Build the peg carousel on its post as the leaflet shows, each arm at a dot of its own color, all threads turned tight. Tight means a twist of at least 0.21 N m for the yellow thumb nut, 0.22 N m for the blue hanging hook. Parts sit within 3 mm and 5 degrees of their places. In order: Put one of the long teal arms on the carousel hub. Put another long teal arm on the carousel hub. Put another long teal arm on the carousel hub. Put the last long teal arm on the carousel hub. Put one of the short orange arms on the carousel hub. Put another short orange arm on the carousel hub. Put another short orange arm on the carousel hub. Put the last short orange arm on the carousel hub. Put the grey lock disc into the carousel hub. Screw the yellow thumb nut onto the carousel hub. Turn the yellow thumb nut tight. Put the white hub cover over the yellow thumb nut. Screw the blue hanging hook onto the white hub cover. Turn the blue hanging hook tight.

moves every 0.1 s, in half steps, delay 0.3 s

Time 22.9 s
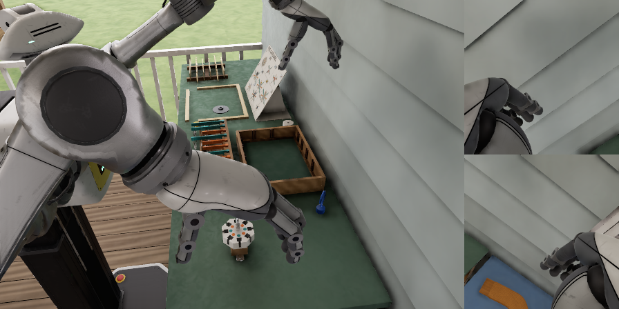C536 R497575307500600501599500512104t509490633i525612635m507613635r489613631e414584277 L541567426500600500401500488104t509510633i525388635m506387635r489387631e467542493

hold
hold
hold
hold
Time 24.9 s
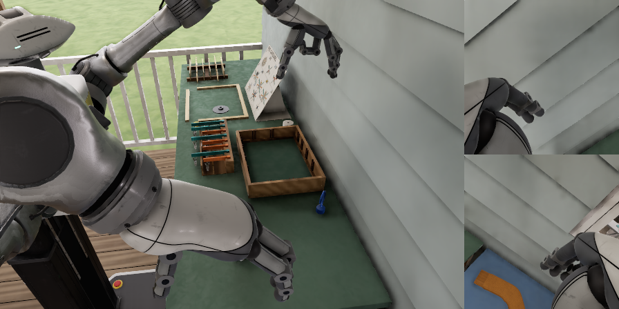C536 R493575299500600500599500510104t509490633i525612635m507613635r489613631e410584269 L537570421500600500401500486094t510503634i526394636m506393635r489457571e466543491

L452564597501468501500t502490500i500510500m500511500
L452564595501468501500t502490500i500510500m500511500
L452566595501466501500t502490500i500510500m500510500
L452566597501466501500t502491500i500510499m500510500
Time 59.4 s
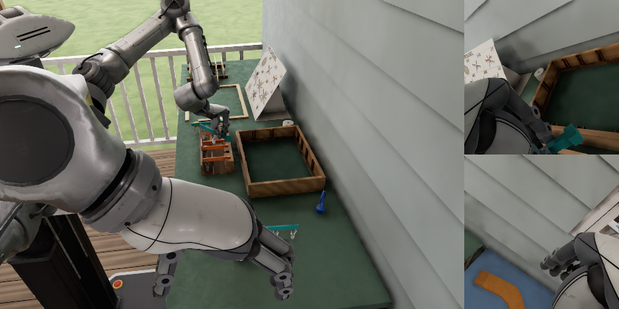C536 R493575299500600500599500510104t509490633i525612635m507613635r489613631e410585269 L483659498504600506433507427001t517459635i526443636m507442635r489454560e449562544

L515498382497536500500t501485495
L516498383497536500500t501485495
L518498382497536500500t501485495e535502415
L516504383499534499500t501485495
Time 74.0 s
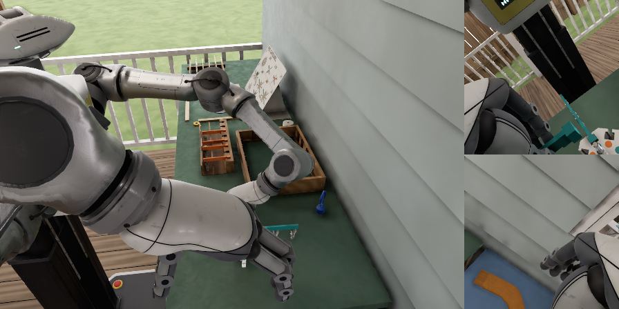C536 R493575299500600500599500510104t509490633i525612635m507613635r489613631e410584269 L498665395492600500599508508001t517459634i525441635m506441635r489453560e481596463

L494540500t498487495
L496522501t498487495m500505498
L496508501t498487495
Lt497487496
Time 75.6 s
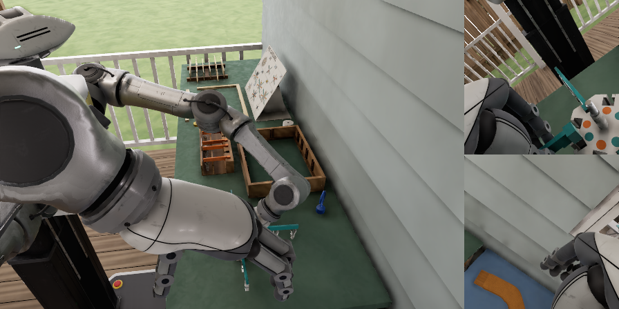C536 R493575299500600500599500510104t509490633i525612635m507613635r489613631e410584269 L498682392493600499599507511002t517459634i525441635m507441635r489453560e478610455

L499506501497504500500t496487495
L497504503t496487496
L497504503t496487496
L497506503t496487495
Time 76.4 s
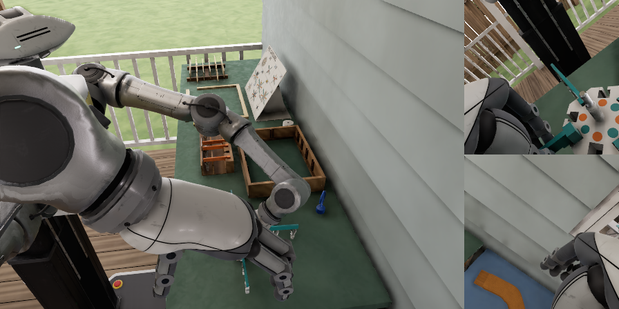C536 R493575299500600500599500510104t509490633i525612635m507613635r489613631e410584269 L499685392493600498599507508002t517459634i525441635m507441635r489453560e477612454

L497508503t496487495
L497508503t496488496
L496508504t496488496
L496508504t495488496
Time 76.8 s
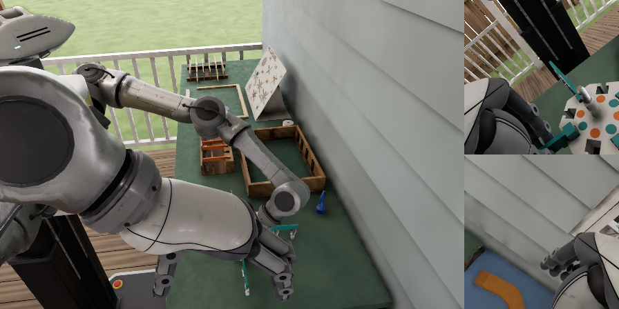C536 R493575299500600500599500510104t509490633i525612635m507613635r489613631e410584269 L499687391493600498599507508002t517459634i525441635m507441635r489453560e477614453

Lt495487495
Lt495487495
Lt495487495
Lt495487496
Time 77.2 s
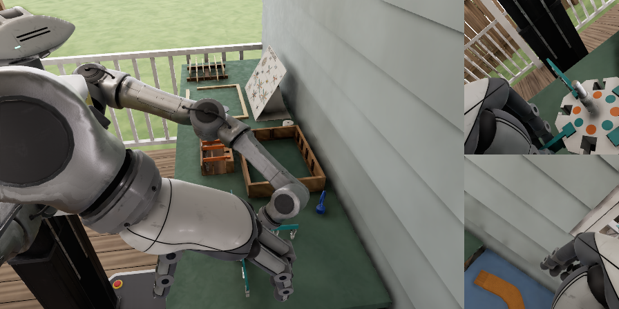C536 R493575299500600500599500510104t509490633i525612635m507613635r489613631e410584269 L499689392493600498599507508002t517459634i525441635m507442635r489453560e476615452

Lt496490497i499505498m500504498
Lt499497499i500502499m500501499
Lt500500499i500499500m500499500
Lt500501500
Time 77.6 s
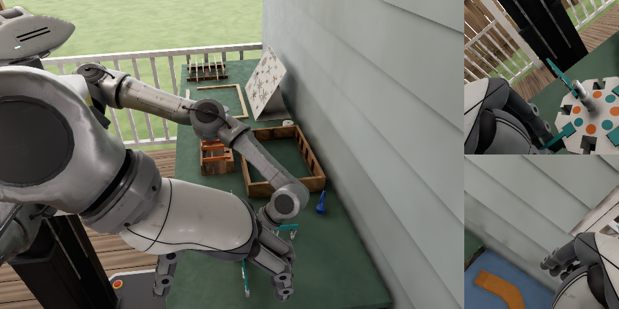C536 R493575299500600500599500510104t509490633i525612635m507613635r489613631e410584269 L499689392493600498599507508002t517459634i525441635m507442635r489453560e476616452

Li500499500m500499500
Lt500501500i500499500m500499500
Lt500502500i500497500m500497500
Lt499505500i500494500m500493500r500501503
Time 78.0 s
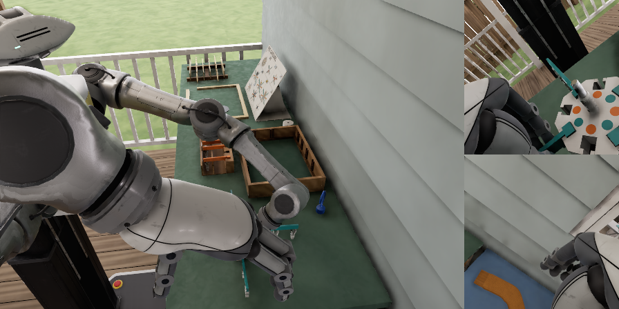C536 R493575299500600500599500510104t509490633i525612635m507613635r489613631e410584269 L499689392493600498599507508005t517461634i525440635m507440636r489453560e476615452

Lr500501506
Lt500502500r500501506
L497496503r500501506
L496480501r500501505
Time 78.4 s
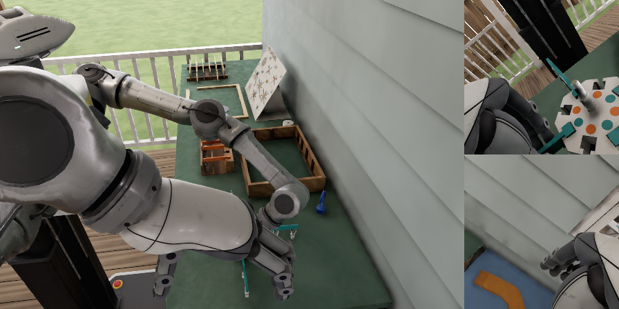C536 R493575299500600500599500510104t509490633i525612635m507613635r489613631e410584269 L499689392493600498599507508013t516465634i525435635m507435635r489454562e476615452

L497462503500502500500r500501504
L496440507500506500500r500501502
L494422517500512500500
L490420548500526500500t500501500
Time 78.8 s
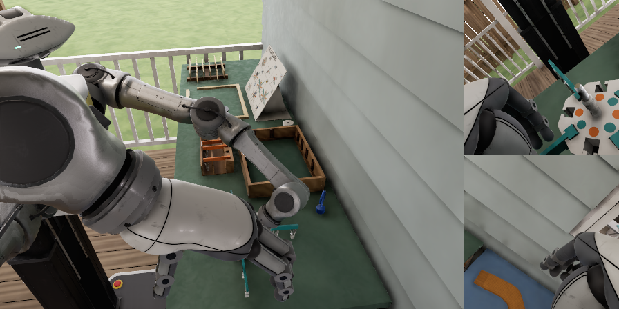C536 R493575299500600500599500510104t509490633i525612635m507613635r489613631e410584269 L499685392493600498599507508016t516465634i525433635m507433635r489456570e477613453

L483430582501536501500
L481454606501540501500e512438568
L478478620501542501500
L478492625501542501500
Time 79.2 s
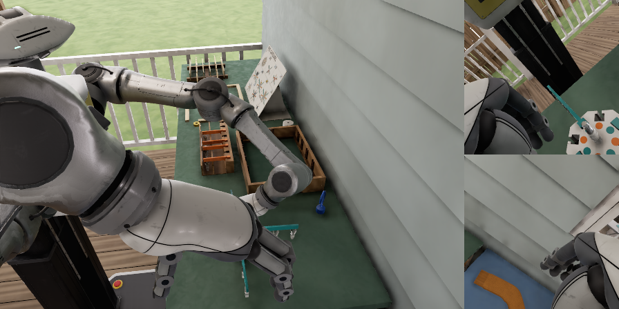C536 R493575299500600500599500510104t509490633i525612635m507613635r489613631e410584269 L497669401494600499599506490017t516466634i525433635m507433635r489456571e481598463

L479498624503542503500
L479500624503544503500
L476500624503544503500
L476500624501542501500e488468572
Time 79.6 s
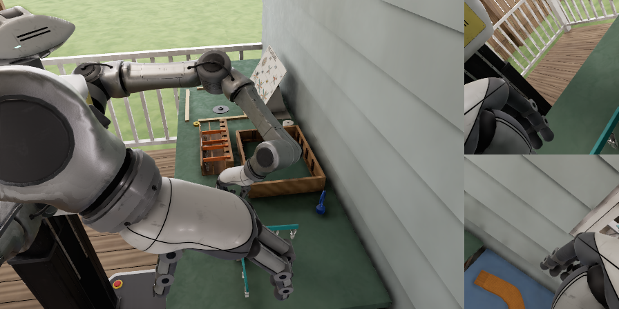C536 R493575299500600500599500510104t509490633i525612635m507613635r489613631e410584269 L493667427494600501591506459017t516466634i525433635m507433635r489456571e482588482

L478500625503542500500e482464574
L478498625504542502500e478466573
L476498624503542503500e474468574
L476500624501542501500
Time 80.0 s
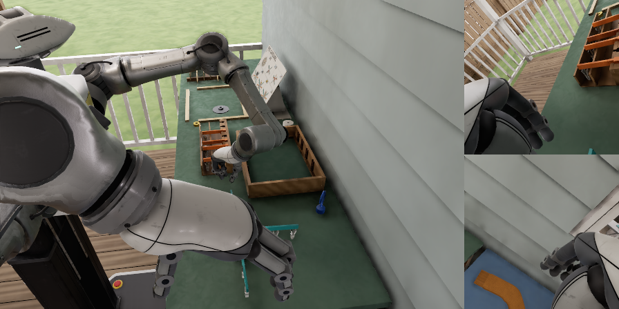C536 R493575299500600500599500510104t509490633i525612635m507613635r489613631e410585269 L488667454495600503573506432017t516466634i525433635m507433635r489456571e479579501

L479500624503542500500
L478500625503542500500
L476504624503542500500
L478526617503542500500
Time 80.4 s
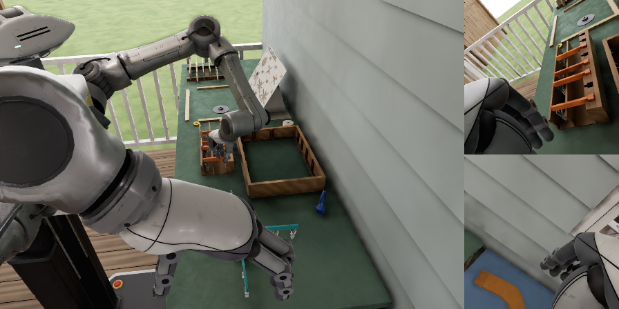C536 R493575299500600500599500510104t509490633i525612635m507613635r489613631e410585269 L483667481497600505548506412017t516466634i525433635m507433635r489456571e471572519

L480552601503538500500e466508554
L487578567503528500500e494532522
L493590534503516500500
L497580514501508499500
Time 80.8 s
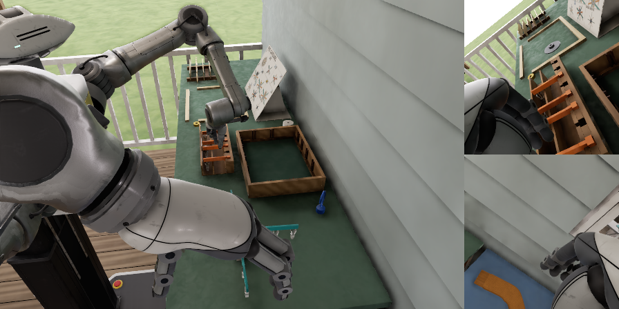C536 R493575299500600500599500510104t509490633i525612635m507613635r489613631e410585269 L479671503498600506522506403017t516466634i525433635m507433635r489456571e462569533

L498560504
L496542501
L494530503500500500500
L497516503
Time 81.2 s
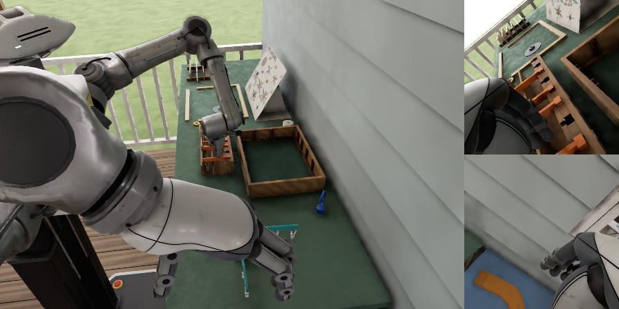C536 R494575299499600500599500510104t509490633i525612635m507613635r489613631e410585269 L479690510499600507511507401017t516466634i525433635m507433635r489456571e463580535

hold
hold
hold
hold
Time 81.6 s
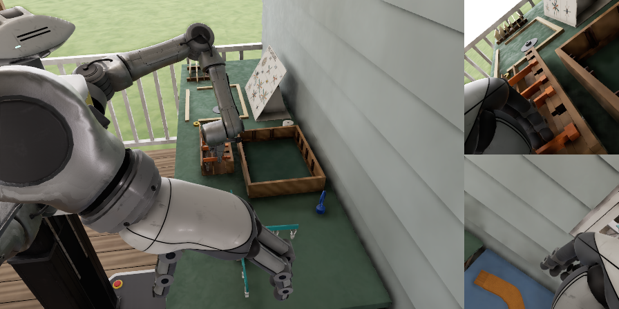C536 R493575299500600500599500510104t509490633i525612635m507613635r489613631e410585269 L478694510499600507511507401017t516466634i525433635m507433635r489456571e464584535

hold
hold
L499500501
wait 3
Lt500497500i500503500m500504500
Lt501496500i500505500m500505500
Lt501496500m500505500
Lt501496500i500505500m500506500
Lt501496500i500505500m500506500
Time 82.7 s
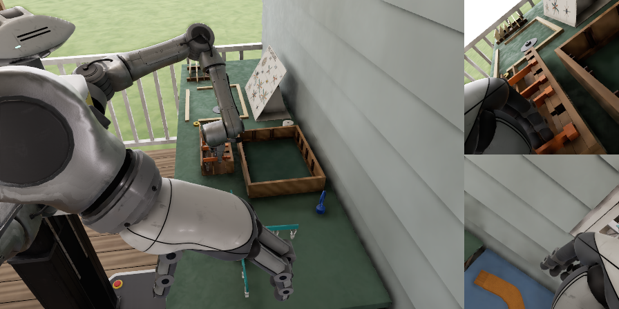C536 R493575299500600500599500510104t509490633i525612635m507613635r489613631e410585269 L478694510499600507511507401016t516466634i525434635m507434636r489456571e464584535

Li500505500m500506499
Lt500500499i500501500m500501499
Lt500494498i499503498m500503498r500500499
Lt501488496i499505497m499504497r500500497
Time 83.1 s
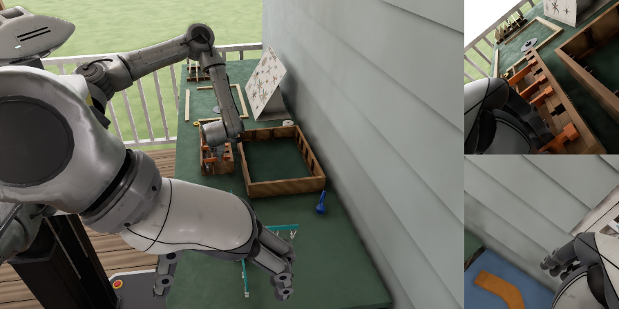C536 R493575299500600500599500510104t509490633i525612635m507613635r489613631e410585269 L478694510499600507511507401004t517461634i526440636m507441636r489456571e464584535

Lt501485495i499506497m499506497r500500497
L499494501t501487496r500500497
L499482501t501487496r500500497
L499470501t501488496i498506498r500500497
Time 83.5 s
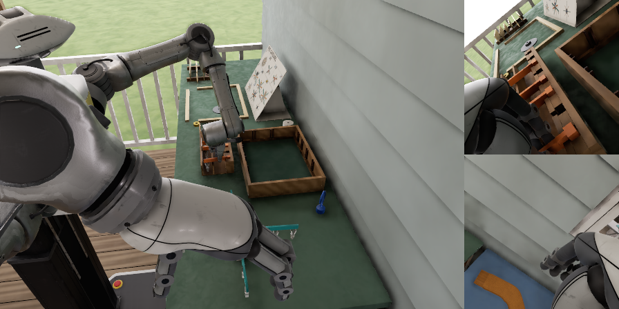C536 R493575299500600500599500510104t509490633i525612635m507613635r489613631e410585269 L478694510499600507511507401002t517460634i525441635m507442635r489456570e464584535

L497462503t501488496r500499497
L499444501500504500500t501488496r500499497
L499420501500508500500t501488496i499507498r500499497
L499406493500522500500t501488496r500499497e472426505
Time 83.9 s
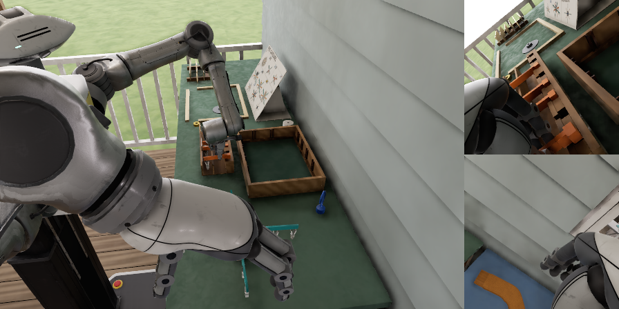C536 R493575299500600500599500510104t509490633i525612635m507613635r489613631e410585269 L479690510499600507511507401002t517459634i526441635m506442635r489456566e463581535

L503404480500544500500t501488496
L510418461500560500500t501488495r500499499
L518440440501564501500t500488495r500499499
L524462423501564501500t500487496
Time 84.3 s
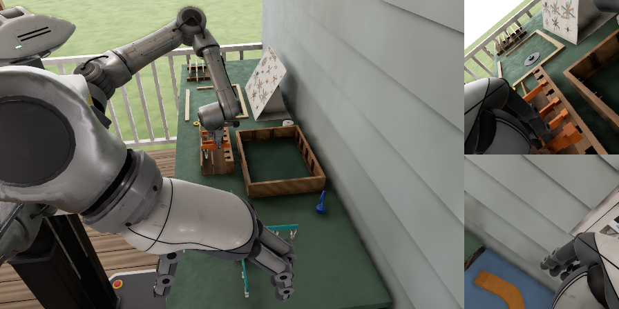C536 R493575299500600500599500510104t509490633i525612635m507613635r489613631e410585269 L479674509500600507502507400002t517459634i526441635m506442635r489455562e458569538

L527480415500564500500t500487496e523474451
L528492413499562499500t500487496e526482451
L527498412499564499500t500487496e524490455
L526500410499564499500t500487496e521494458
